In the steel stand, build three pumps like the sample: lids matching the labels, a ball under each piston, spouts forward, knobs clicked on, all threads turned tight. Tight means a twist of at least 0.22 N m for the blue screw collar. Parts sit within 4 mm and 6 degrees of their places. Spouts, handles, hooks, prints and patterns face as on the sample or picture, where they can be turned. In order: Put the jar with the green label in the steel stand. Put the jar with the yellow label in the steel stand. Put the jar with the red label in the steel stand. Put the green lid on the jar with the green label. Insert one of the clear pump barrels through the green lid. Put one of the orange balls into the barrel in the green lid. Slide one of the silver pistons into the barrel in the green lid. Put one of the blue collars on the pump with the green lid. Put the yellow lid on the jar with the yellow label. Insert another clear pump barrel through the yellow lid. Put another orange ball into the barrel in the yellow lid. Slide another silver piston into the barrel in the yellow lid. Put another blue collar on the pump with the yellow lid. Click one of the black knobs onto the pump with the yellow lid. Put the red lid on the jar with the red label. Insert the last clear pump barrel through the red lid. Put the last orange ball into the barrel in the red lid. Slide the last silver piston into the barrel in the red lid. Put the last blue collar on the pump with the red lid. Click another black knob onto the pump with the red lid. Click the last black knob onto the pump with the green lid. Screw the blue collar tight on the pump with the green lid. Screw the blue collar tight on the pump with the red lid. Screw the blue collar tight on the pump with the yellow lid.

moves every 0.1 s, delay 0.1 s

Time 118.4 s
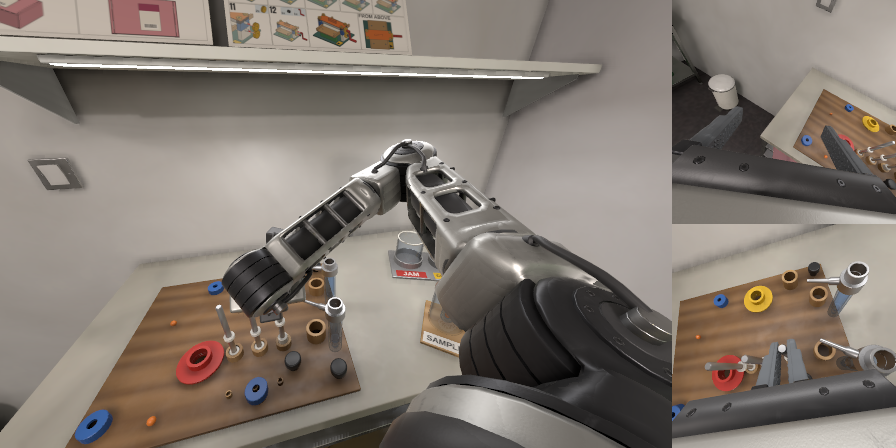C529 R471592333485577562597500523011e533530343 L383557252450554568581500559110e403533143 E452529

R511446510
R517449515
R523454520
R529459525
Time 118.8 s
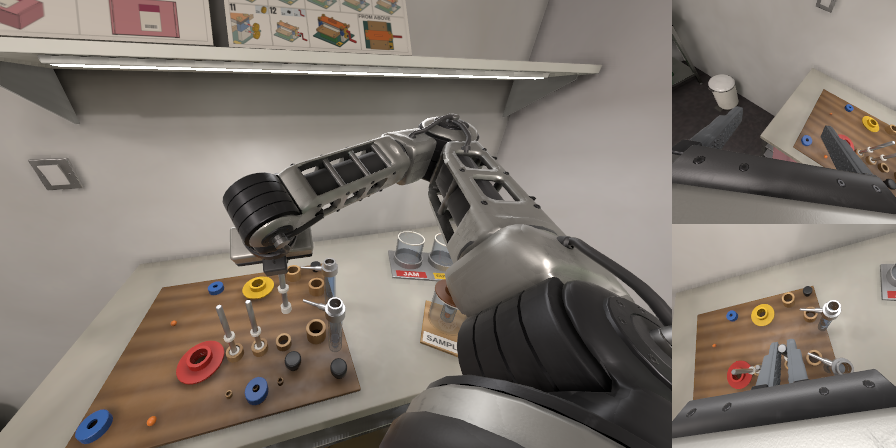C529 R475570337485577562597501523011e545522341 L383558252450554568581500559110e403533143 E452529

R534467529
R538474532
R541480534
R542484534
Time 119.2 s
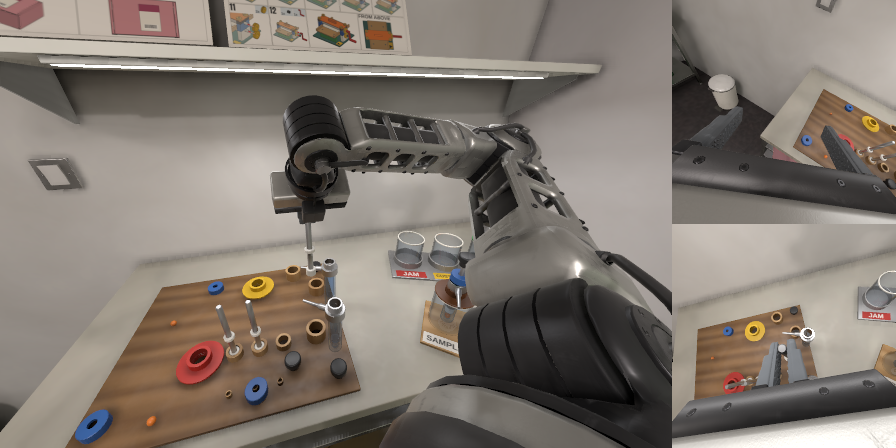C529 R487556347485577562597501523011e566526336 L383558252451554568581500559110e403533143 E452529

R544489534
R545492533
R546495533501502500500
R547496532501504500500
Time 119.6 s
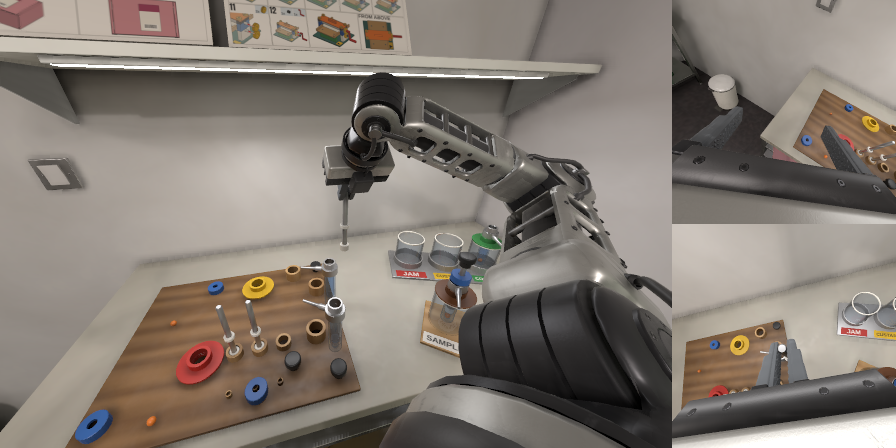C529 R509549364485577562597501523011e582538328 L383558252451554568581500559110e403533143 E452529

R549497530500505499500e517522483
R550497529500506499500e513521486
R550497527500507500500e511518487
R551497526500508500500e508514489
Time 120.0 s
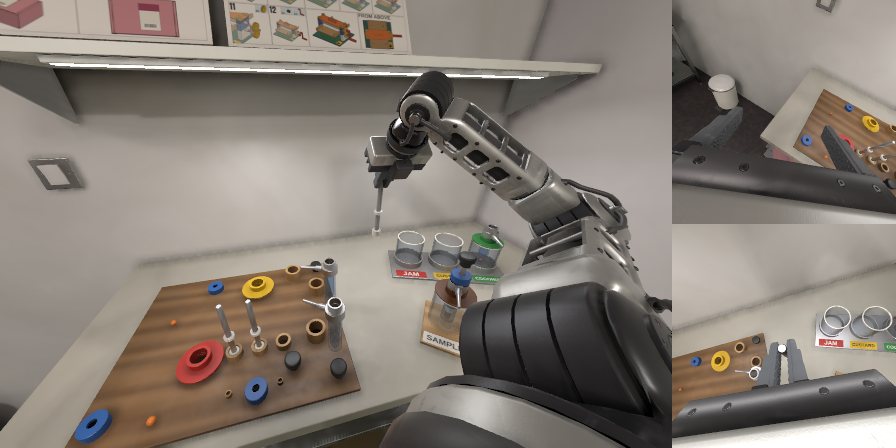C529 R528548376488577563598501518011e591548321 L383557252451554568581500559110e403533143 E452529

R552496524501508500500
R552496522501507500500
R554497521500507499500
R554497520500507499500
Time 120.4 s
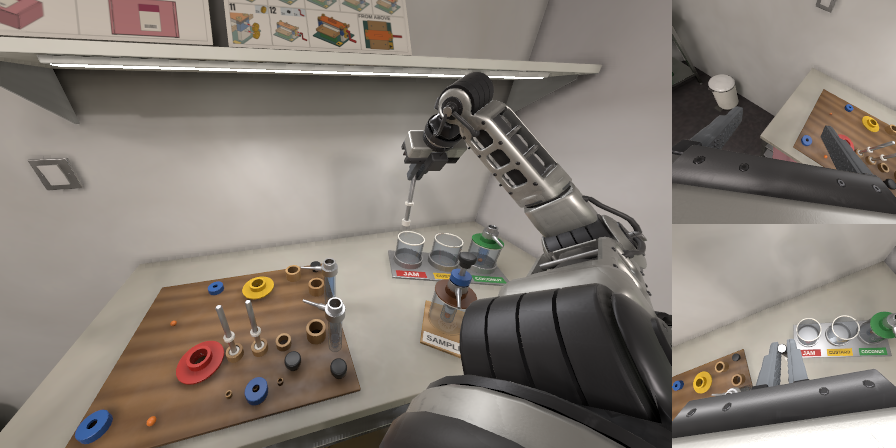C529 R553547388496577564600501505011e594553316 L383558252450554568581500559110e403533143 E452529

R554496518501507500500e502505496
R555496516501508500500e500504499
R556497515500508500500e500501500
R555497514500507500500e500497501
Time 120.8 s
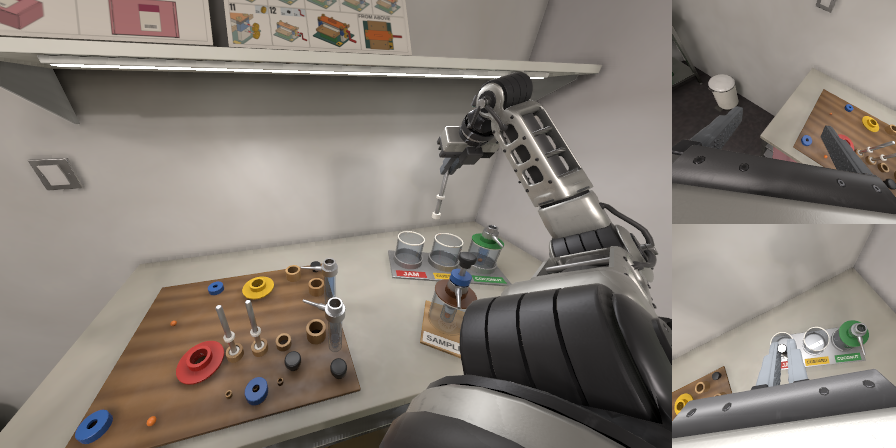C529 R577546396503577564600501495011e595555314 L383558252450554568581500559110e403533143 E452529

R555498513500507499500e499496502
R556500512501507499500e498495504
R556503512501508500500
R555506511501508500500
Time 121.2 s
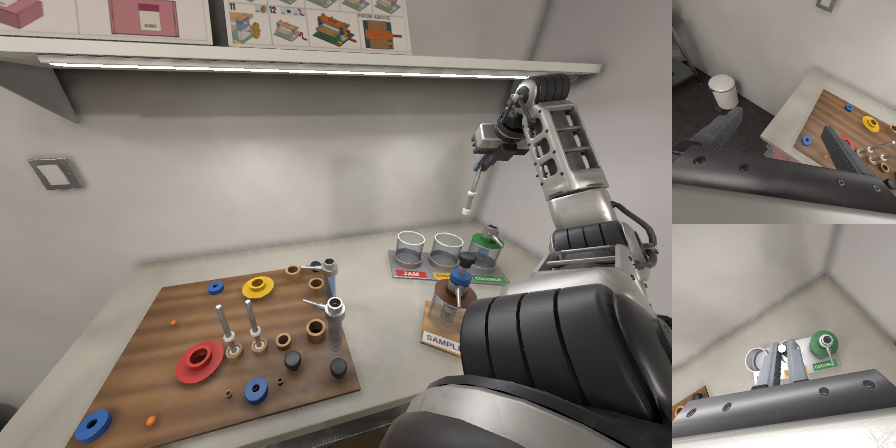C529 R602546401510577563599500484011e595553315 L383557252450554568581500559110e403533143 E452529

R551512510500507499500
R544518508500506499500
R528520506501505499500
R512519503
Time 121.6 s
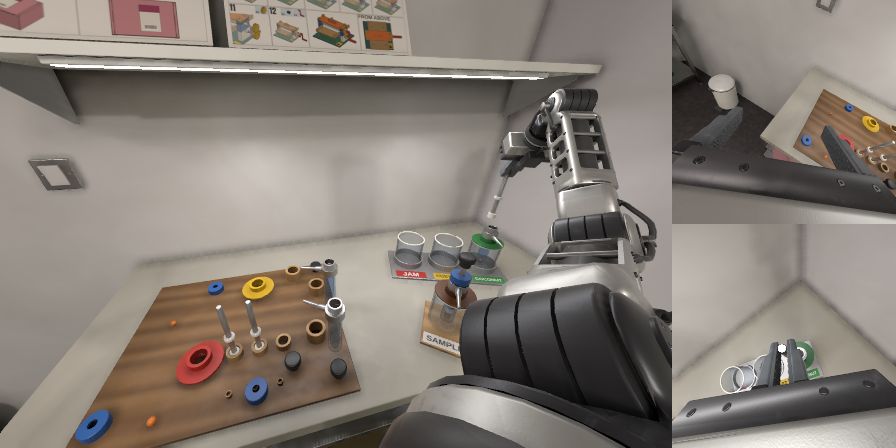C529 R624552405516578561597501474011e594550316 L383558252450554568581500559110e403533143 E452529

R503511501501502500500
hold
R499499501500500500500
hold
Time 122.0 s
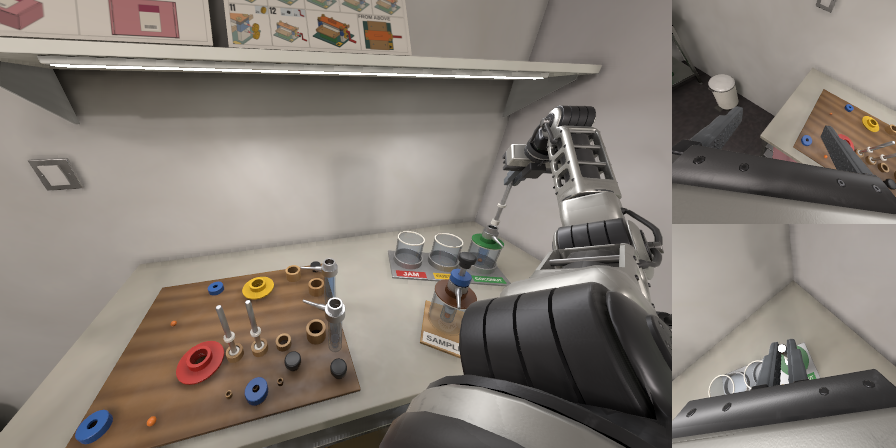C529 R628557406518577561596501471011e595552315 L383558252450554568581500559110e403533143 E452529

hold
R499504500
R498508499e500508498
R499510499
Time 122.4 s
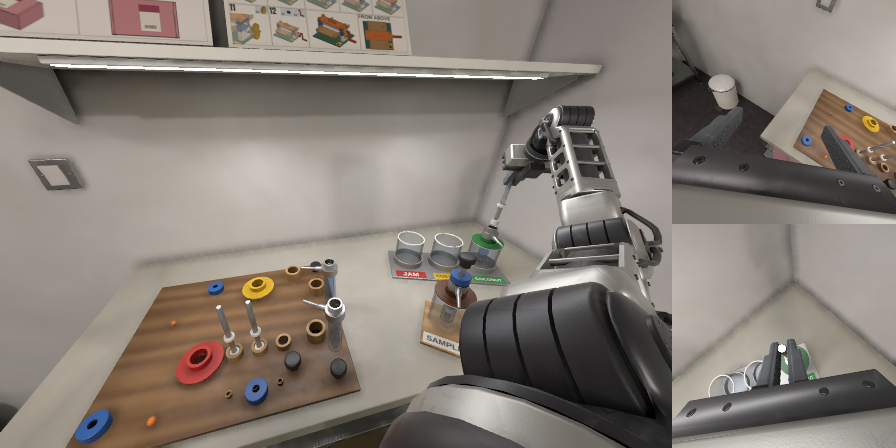C529 R627557406518577561596500471011e595553315 L383558252450554568581500559110e403533143 E452529

R499508500
R500504500
R500501500
hold
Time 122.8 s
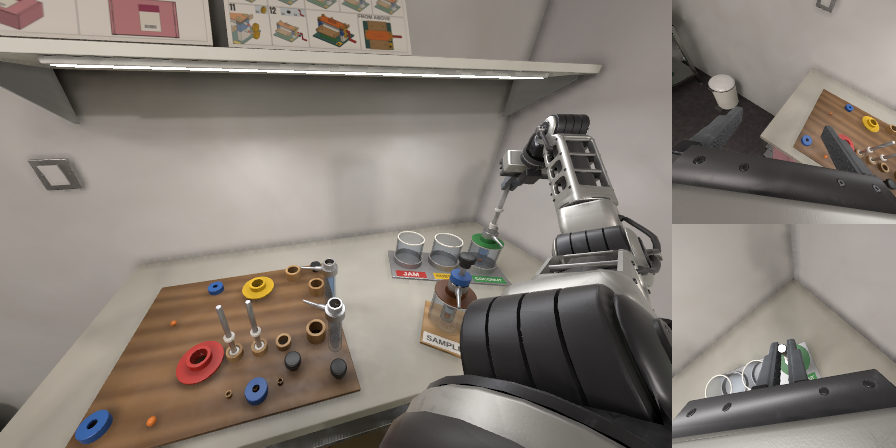C529 R627561406518577561596500471011e596555314 L383558252450554568581500559110e403533143 E452529

hold
R500510500
R500521500
R500531499
R500538500
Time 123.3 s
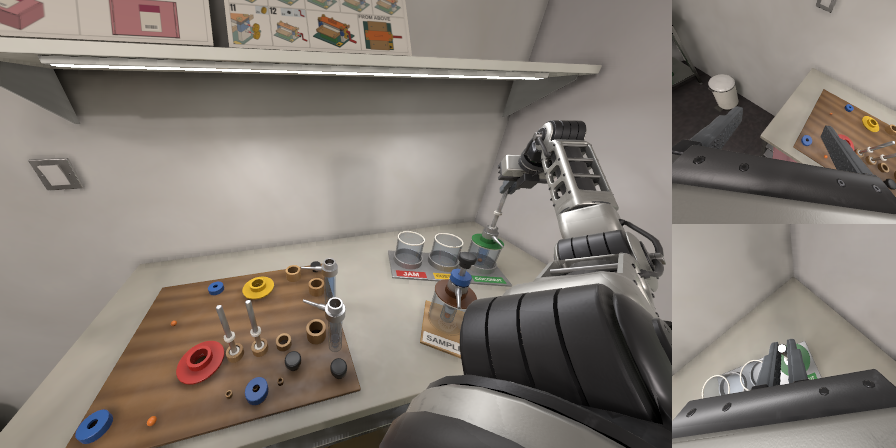C528 R627565406519577562596500471011e596557312 L383558252450554568581500559110e403533143 E452529

R500540500e501518490
R500539500e499518492
R500532500
R500524500
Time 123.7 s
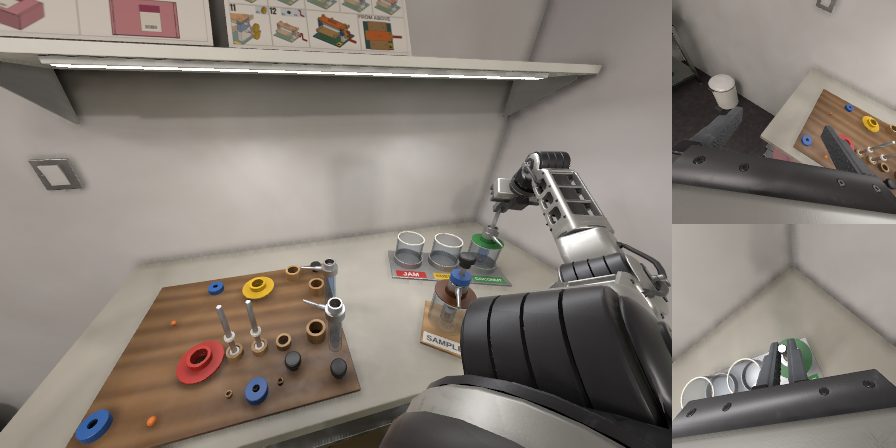C528 R627580406519576562596500471011e597564308 L383558252450554568581500559110e403533143 E452529

R500517500
R500512500
R500506500
hold
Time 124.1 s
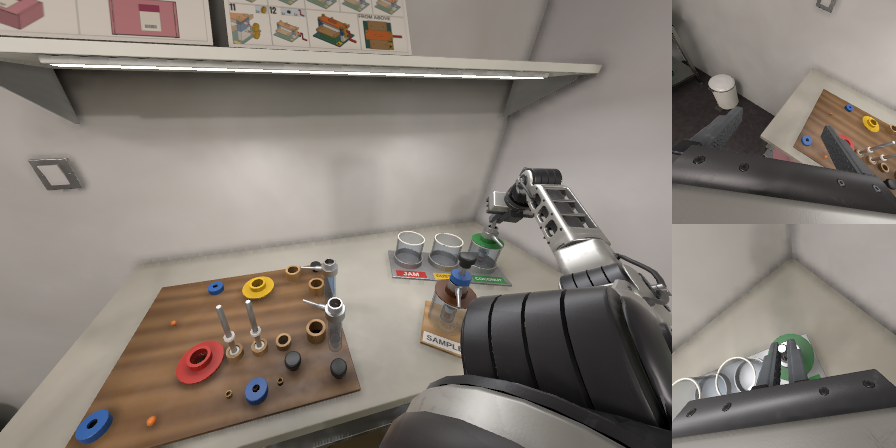C529 R627588406518577562596500471011e597566306 L383558252450554568581500559110e403533143 E452529

hold
R500502500500500501517
hold
hold
hold
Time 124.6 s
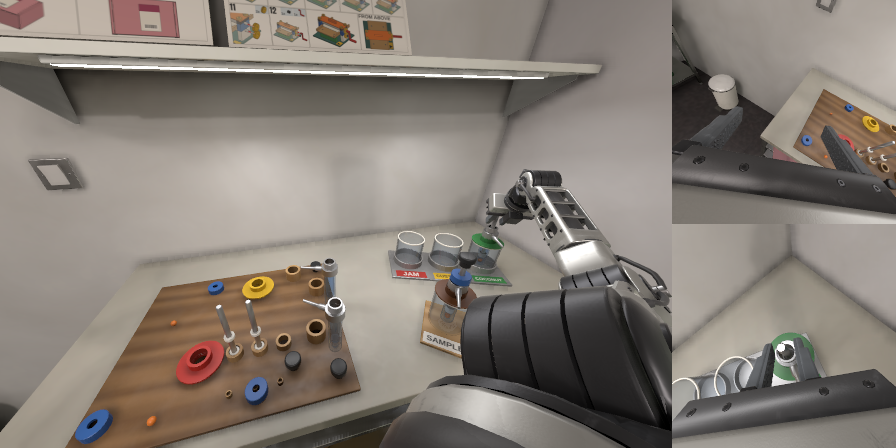C529 R627589406518577562596501471028e597567305 L383558252450554568581500559110e403533143 E452529

hold
hold
hold
R500487500
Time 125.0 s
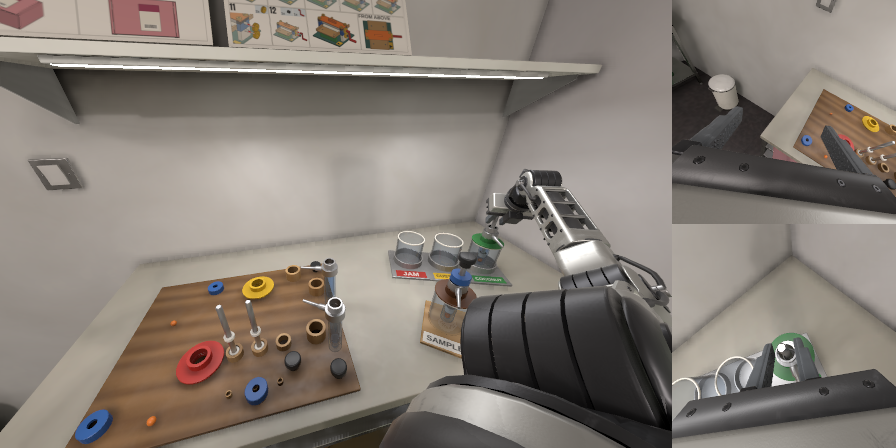C529 R627589406518577562596501471028e597567305 L383557252450554568581500559110e403533143 E452529

R500473500
R498459500e499486511
R497451500500500499535e497483514
R493446500e497478515
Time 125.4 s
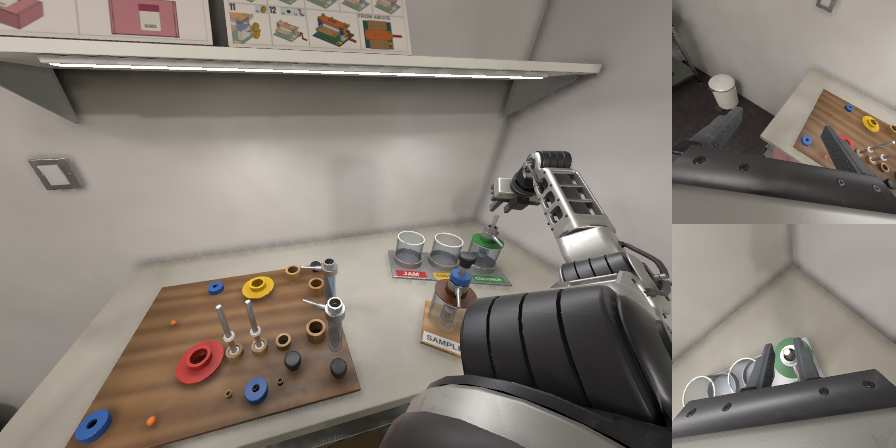C529 R626575406518577562596501471028e597563308 L383557252450554568581500559110e403533143 E452529

R488447499e495478516
R480450499e493481516
R472454498
R463462497
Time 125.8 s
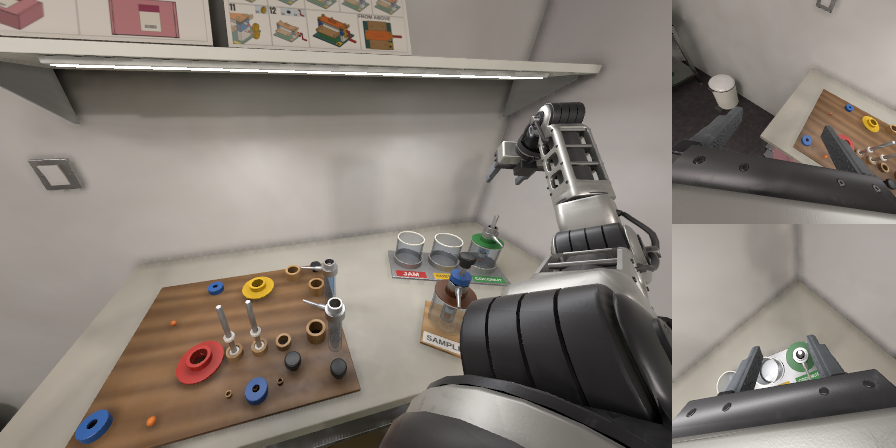C529 R620553405518576562596501471063e595554314 L383558252450554568581500559110e403533143 E452529

R456470497
R451479496
R447487496
R446495495
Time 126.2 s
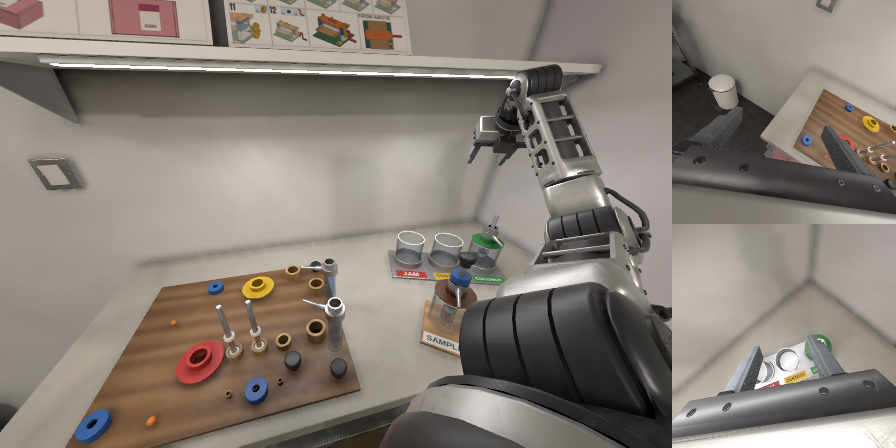C529 R600541404519576562596500471063e593549318 L383557252450554568581500559110e403533143 E452529

R445500494
R446505494
R446508493
R446510492
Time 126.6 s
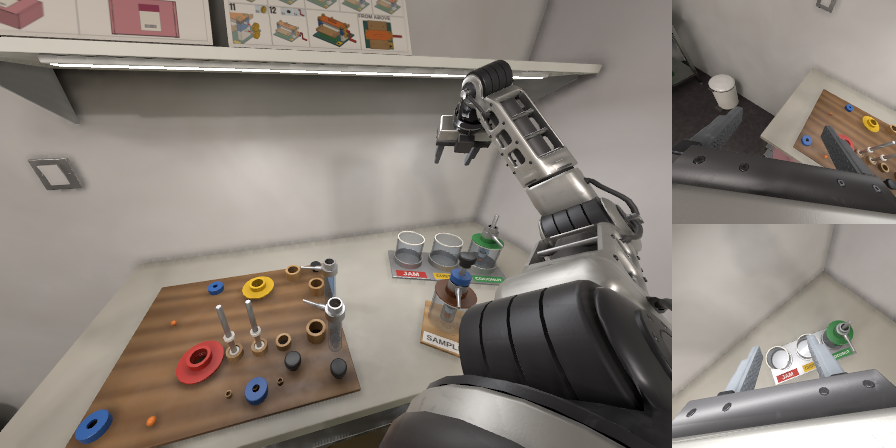C529 R576541401519576562596500471063e592547319 L383557252450554568581500559110e403533143 E452529

R446510491
R446510491
R447510490
R448511488
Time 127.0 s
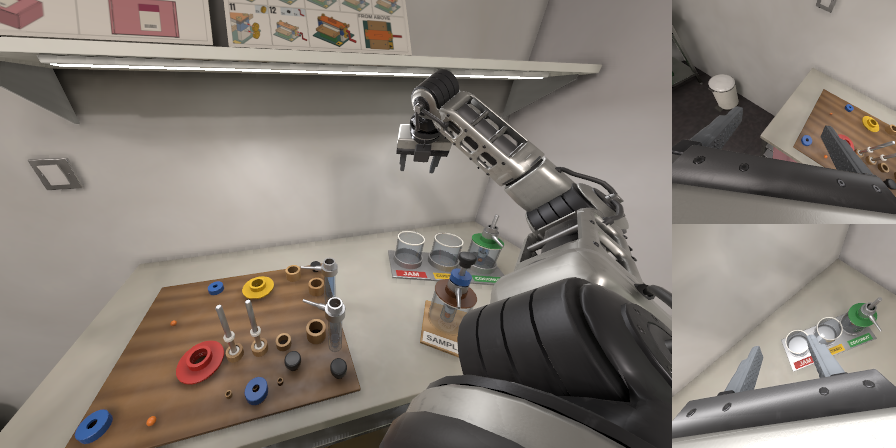C529 R553546397519576562596500471063e589543323 L383557252450554568581500559110e403533143 E452529

R448511487
R448511486499499501500
R448510485499498501500e478485514
R448510483498495500500e476483514
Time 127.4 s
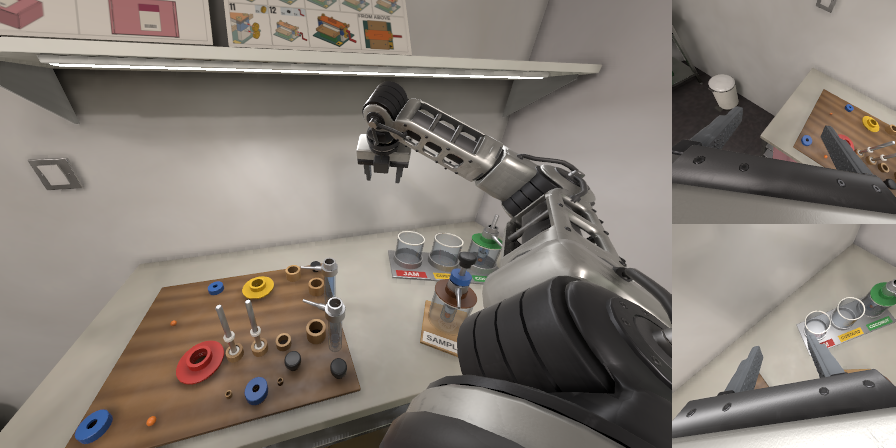C529 R530550391518577562596500472063e581538329 L383557252450554568581500559110e403533143 E452529

R448510481498492500500e477484512
R448511480498491501500
R449511479498491501500
R449511477498491500500
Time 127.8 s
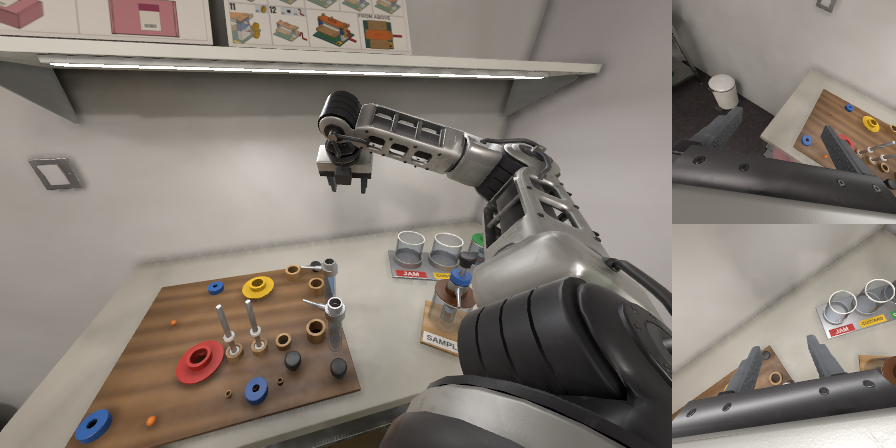C529 R507555383511578561598500483063e571531335 L383557252450554568581500559110e403533143 E452529

R450511476498491500500
R451511474498491500500
R452511473498491500500
R453511472499491501500e465490505
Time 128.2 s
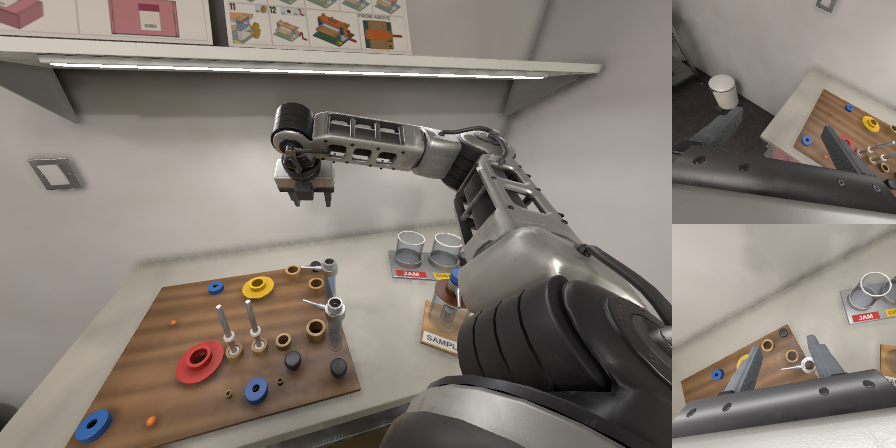C529 R485560372503580560600499496063e557527340 L383557252450554568581500559110e403533143 E452529

R453510471499491501500
R454510469499491501500
R455511468499491500500
R456511467499491500500
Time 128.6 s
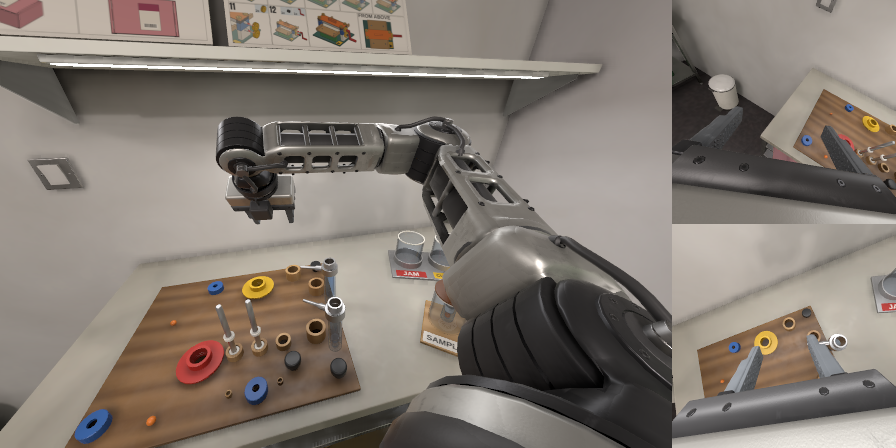C529 R465564359495581559600500509063e541524341 L383557252450554568581500559110e403533143 E452529

R457510466500491501500e461496496
R458510465500491501500e460496493
R458510464500491500500e459498491
R458510463500491500500
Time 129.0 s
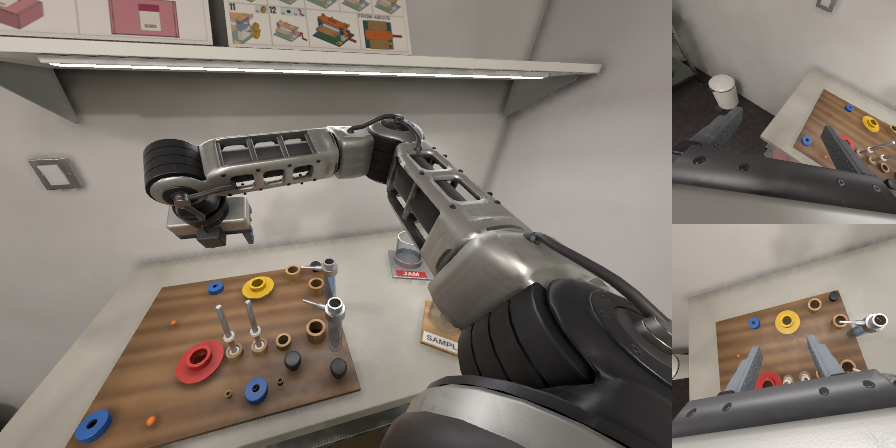C529 R448568346488581558598500521063e523522340 L383557252450554568581500559110e403533143 E452529

R459510462500491501500
R460511462500491501500
R461512462500491501500
R462515461500491501500
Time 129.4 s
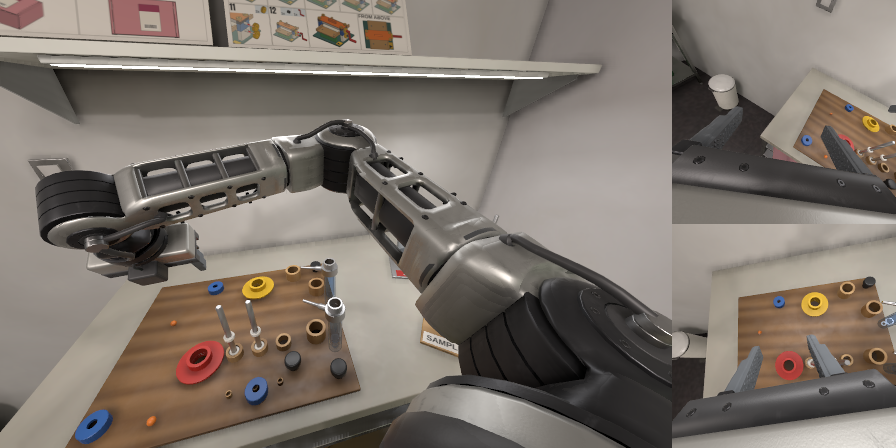C529 R428574327479581555594500535063e504524334 L383558252450554568581500559110e403533143 E452529

R463518462501491501500
R465522463501491501500e467508476
R467526464501491501500
R469531467501491501500
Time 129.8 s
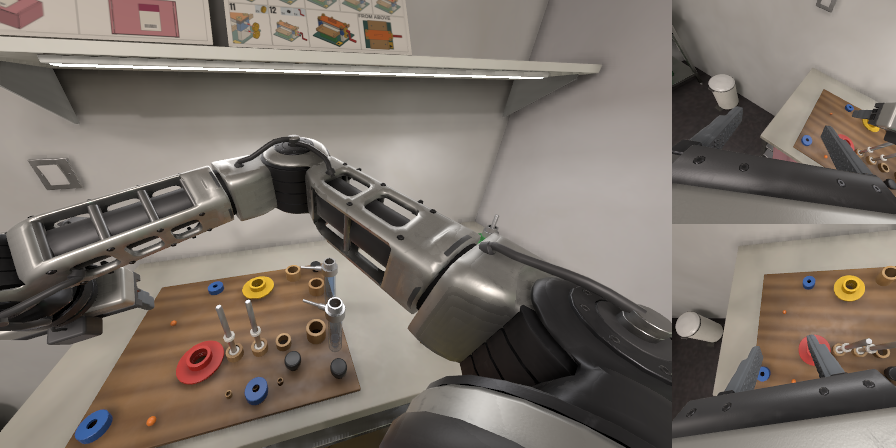C529 R414581313472580553589501546063e489527324 L383557252450554568581500559110e403533143 E452529

R471536469501491501500
R475540473501491501500
R479545477501491501500
R484548483501491501500
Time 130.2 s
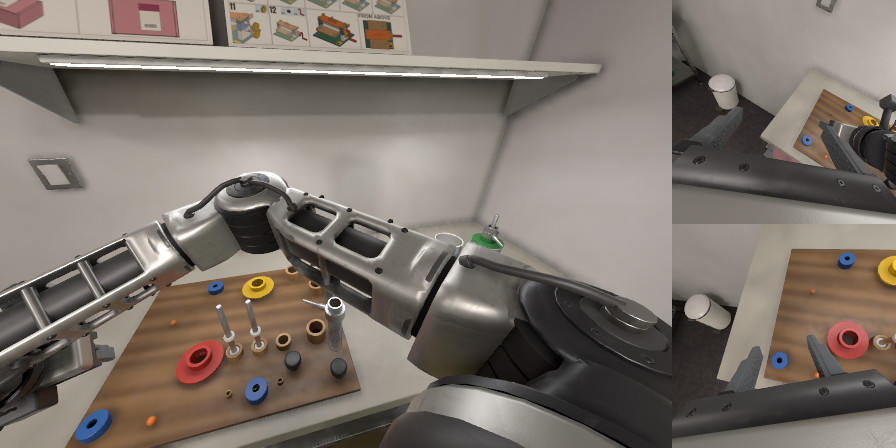C529 R400598298464579550581500558063e477536314 L383557252450554568581500559110e403533143 E452529

R489549489502491501500
R494543494502493501500
R497534497501494501500
R499519498
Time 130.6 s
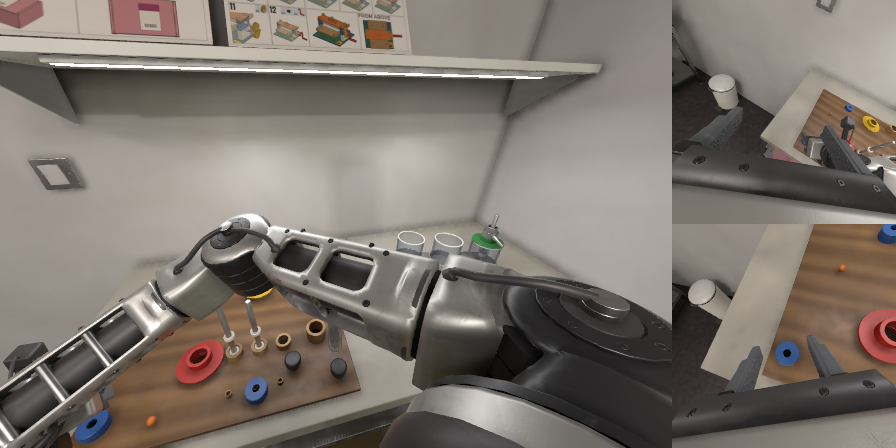C529 R396618293457577547574500567063e473548308 L383557252450554568581500559110e403533143 E452529

R500506500
hold
hold
hold
R500508501
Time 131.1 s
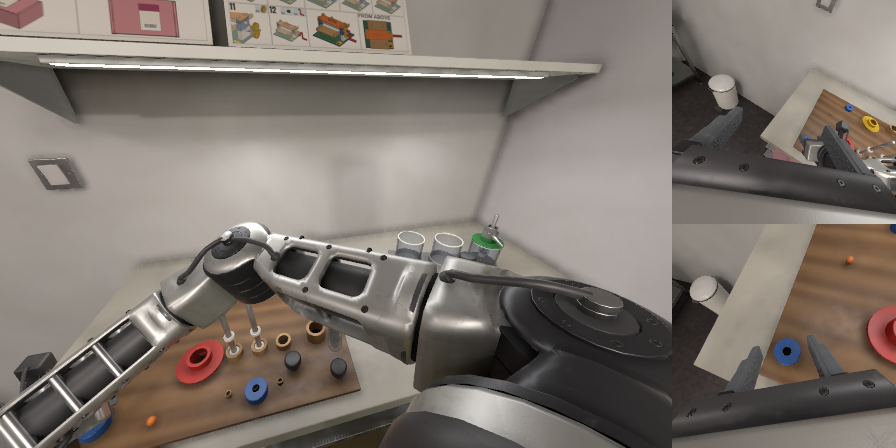C529 R396621293456577547573500569063e474551307 L383557252450554568581500559110e403533143 E452529

R499516502
R499518501
R499515501
R500508501
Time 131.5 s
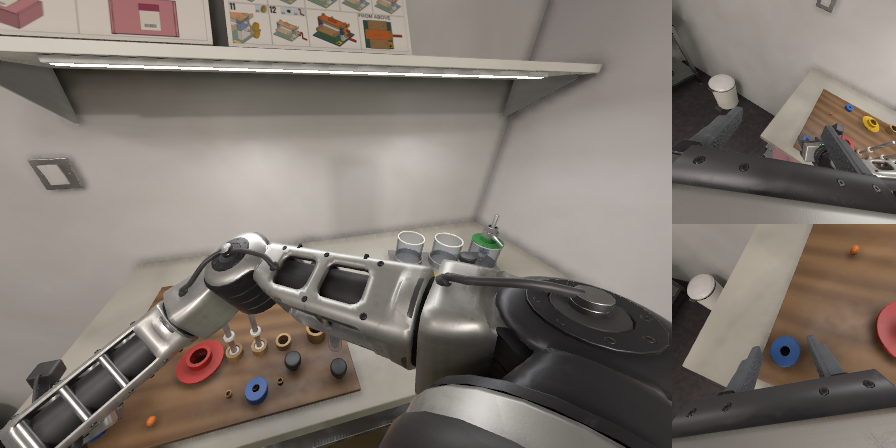C529 R396627294456577547573500569063e473554306 L383557252450554568581500559110e403533143 E452529

R500503500
hold
R500500500500500500460
R500499500500500500460
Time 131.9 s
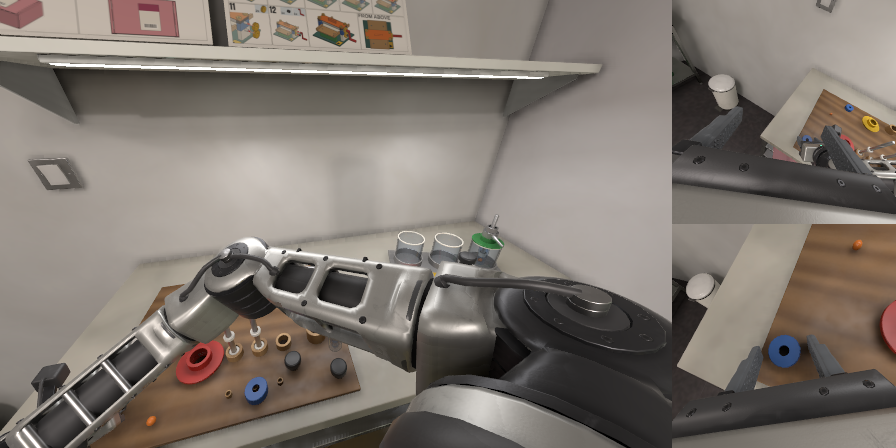C529 R395629294456577547573500569063e473556306 L383557252450554568581500559110e403533143 E452529

R500499500500500500460
R500500500500500500490
R500500500500500500490
R500500500500500500490
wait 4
R500487501
R502473502e501480508
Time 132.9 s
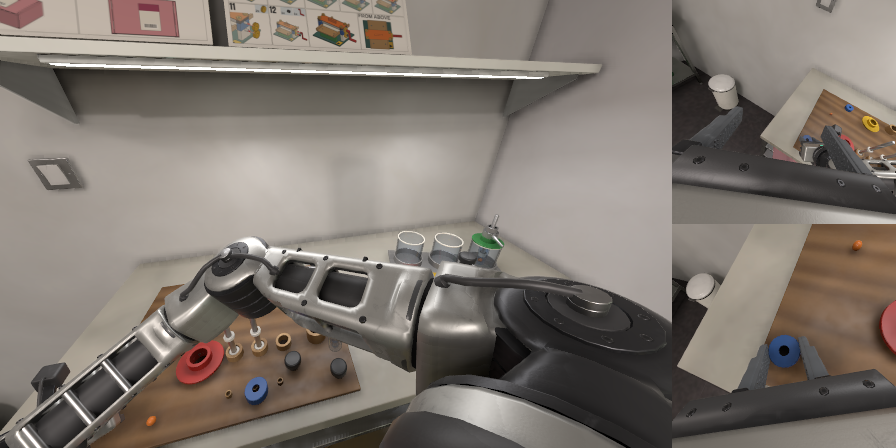C529 R395629294456577547573500569040e473556306 L383557252450554568581500559110e403533143 E452529

R507461508
R514456516
R522459524
R527465530
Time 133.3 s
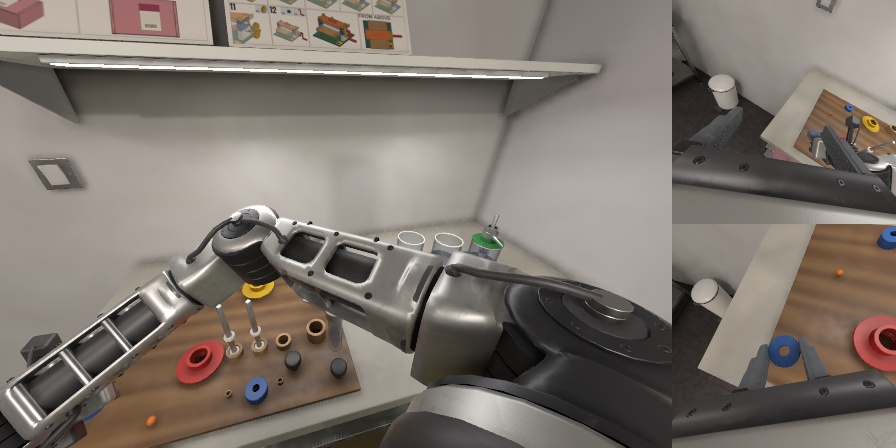C528 R399613297456577547573500569040e477545313 L383557252450554568581500559110e403533143 E452529

R531472535
R533478537e536479531
R535483538e540482529
R536486539e545486528
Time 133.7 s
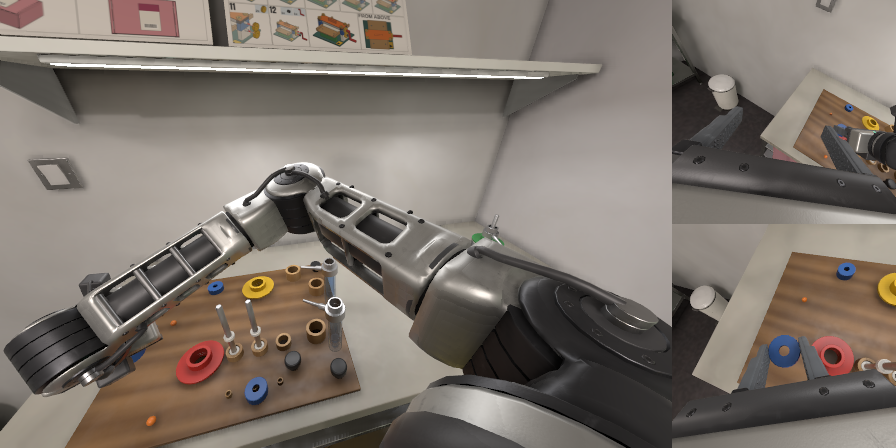C529 R412600312455577547572500569040e491535327 L383557252450554568581500559110e403533143 E452529

R537489539e547490525
R537490538e550492522
R538492538e551495518
R539493538e553496514
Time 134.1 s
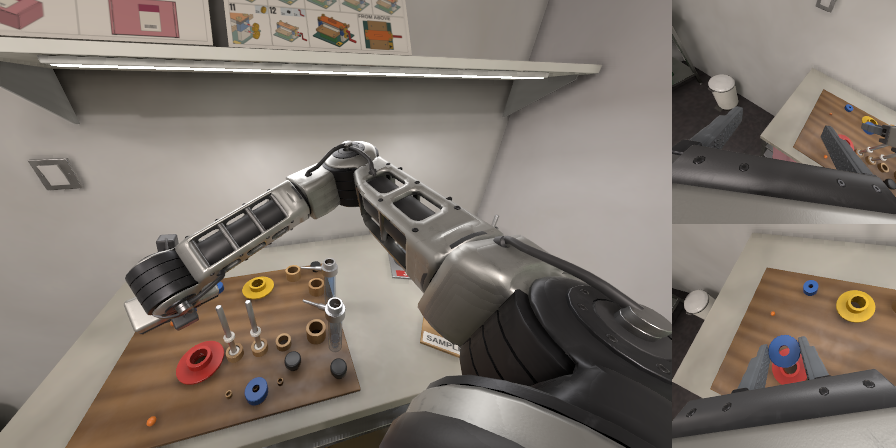C529 R428595328455577546572500569040e511530338 L383557252451554568581500559110e403533143 E452529

R540493537e554498510
R540493537e556499506
R540493536e556502502
R541494535e554504497
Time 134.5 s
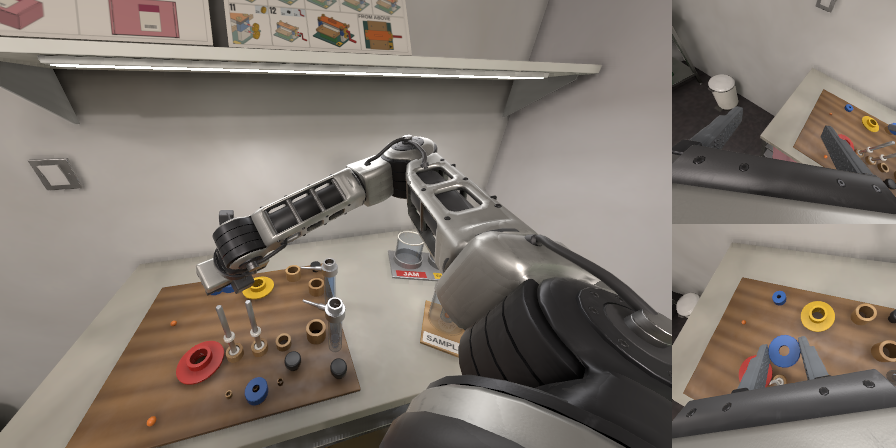C529 R445592345456577546572500569040e535529343 L383558252451554568581500559110e403533143 E452529

R542494534
R543493533
R544493532500503500500
R545493531500506500500
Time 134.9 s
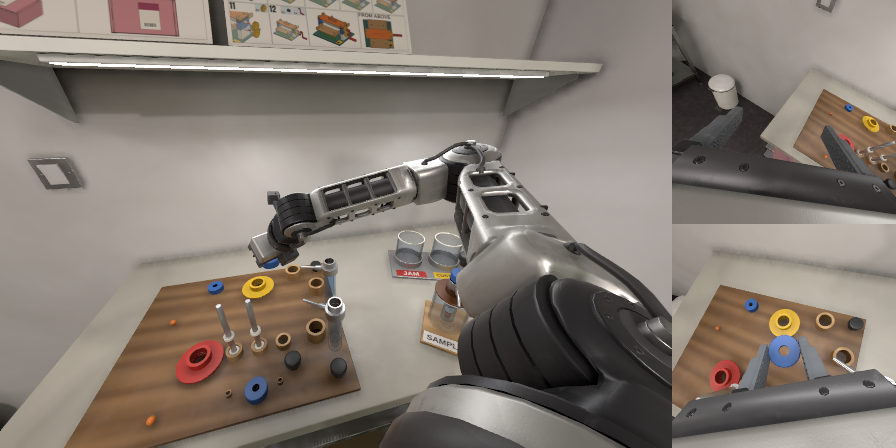C529 R464588360456577546572500569040e559532340 L383557252450554568581500559110e403533143 E452529

R547493530500507500500
R548493529501508500500
R548493528501508500500
R548493527500508499500
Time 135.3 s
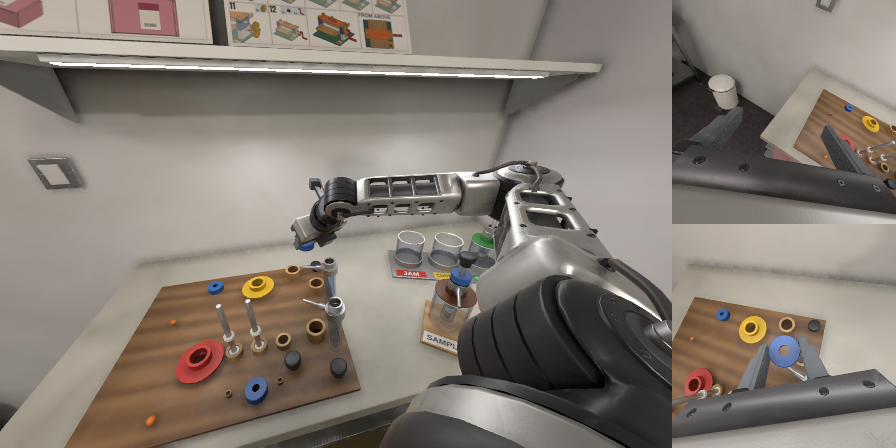C529 R484585373460576551579500562040e577539332 L383557252450554568581500559110e403533143 E452529

R549493525500508499500
R550493523500507500500
R551493522500507500500e521519477
R552493520500508500500e517518479
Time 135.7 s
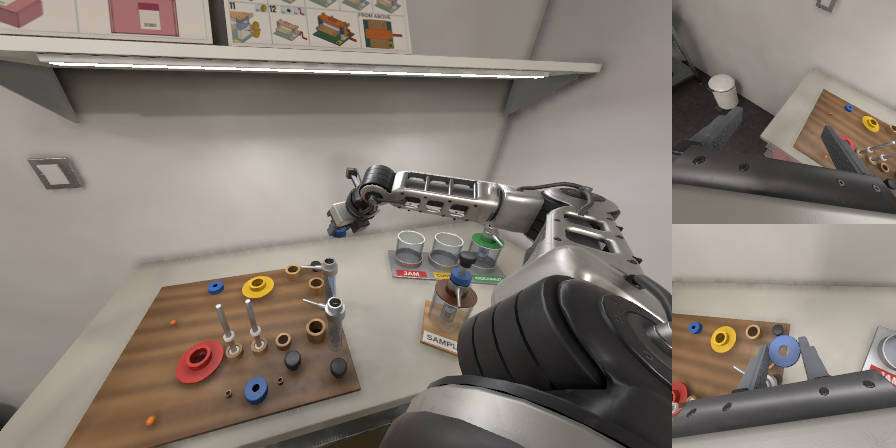C529 R506582384466576555585500552040e589545323 L383557252450554568581500559110e403533143 E452529

R551493519500508500500
R553494517500508499500
R553493516500507500500
R553493515500507500500e509514483
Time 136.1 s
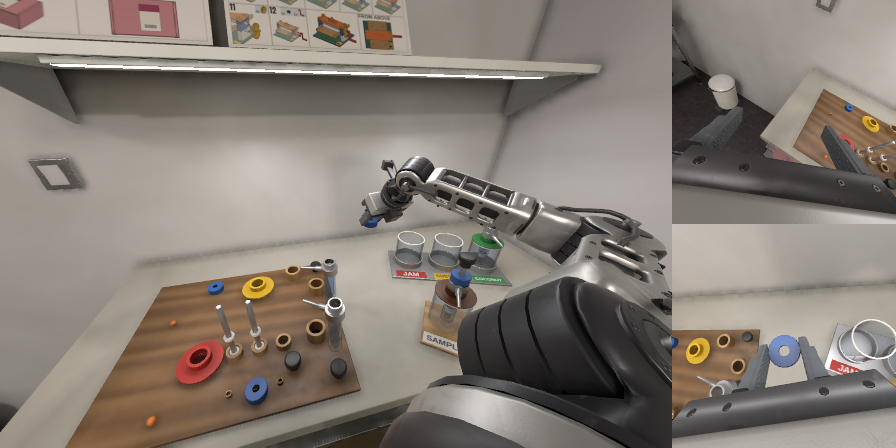C529 R528580392473577558591500542040e596553313 L383558252451554568581500559110e403533143 E452529

R554493513500508500500
R554494512500508500500
R554494511500508499500
R554493510500508499500e504506491
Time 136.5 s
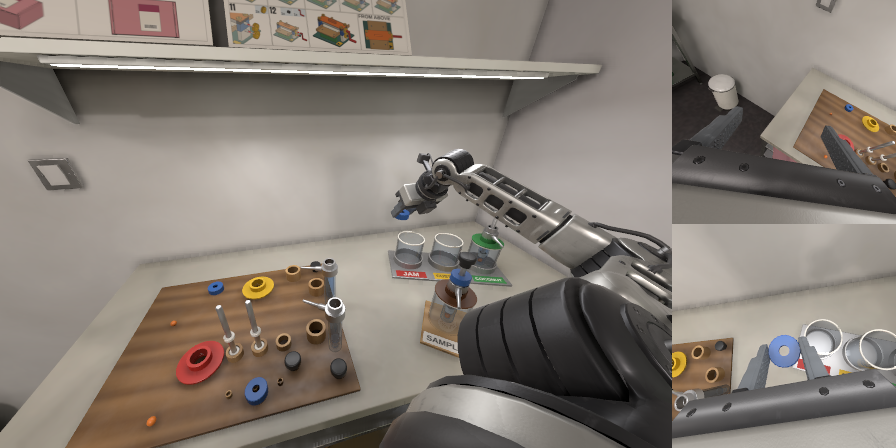C529 R549577397478577560594501533040e600557306 L383558252450554568581500559110e403533143 E452529

R555493509501508500500e503506492
R555493508501507500500e503503493
R555493507500507499500e502500496
R555495507500508499500e501499499
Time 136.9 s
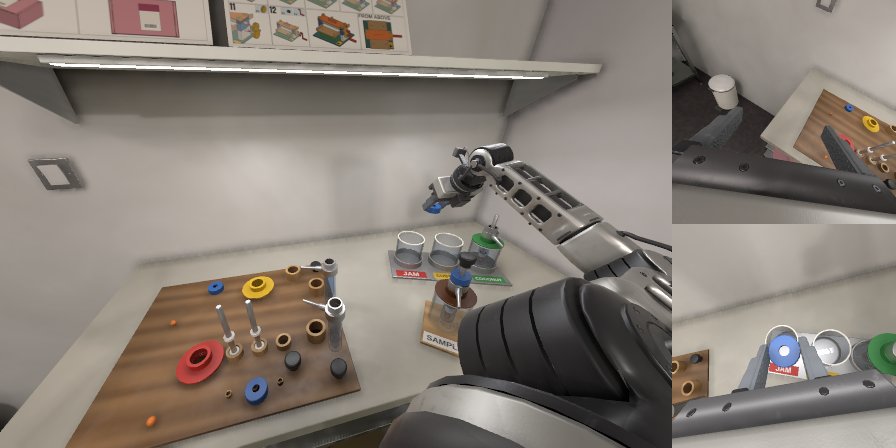C529 R576574402486576563598500521040e601559303 L383557252450554568581500559110e403533143 E452529

R555495506500508500500e500498501
R555496505500508500500e499497503
R555497505500508500500e498496505
R555499505500508499500
